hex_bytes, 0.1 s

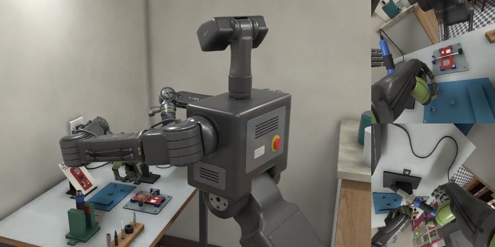R -100 528 1403, -37 31 -87, 59 80 4, 65, tips 15 7 124, 21 87 126, 4 87 125, -12 87 122, -28 90 109. L -213 618 1277, -2 99 -15, -100 -2 1, 5, tips 18 -32 107, 18 -59 108, 6 -45 64, -10 -42 57, -22 -41 52. Base. Camera 657, 0 30 95, 100 1 0

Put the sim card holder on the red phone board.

80080080080080080053380080080080080080080080080080080080080080080088579481E84280267DFFF800800800800800800800800800800800800800800800800800800
